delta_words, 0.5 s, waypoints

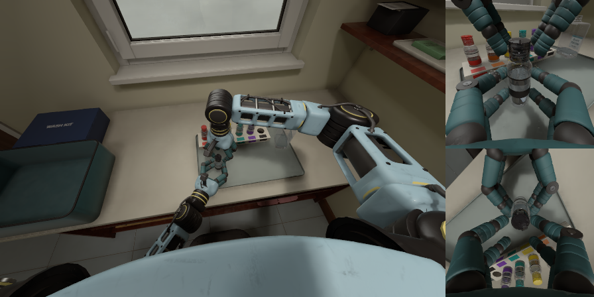R -7 476 297, 1 100 0, -90 1 44, 29, tips 19 -23 131, 19 23 131, -19 22 131, -19 -22 131. L -18 533 275, 40 16 90, 91 0 -41, 26, tips 19 20 130, 19 -22 130, -19 -22 130, -19 20 130. Base. Head -8 56. Camera 605, 0 83 56, 100 0 0

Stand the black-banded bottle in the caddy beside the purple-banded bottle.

R left 8 away 2 ccw 26t500500501i500500500m500500500r500500500 L up 1 close 15t500485494i500524490m500524490r500476490 B500500500
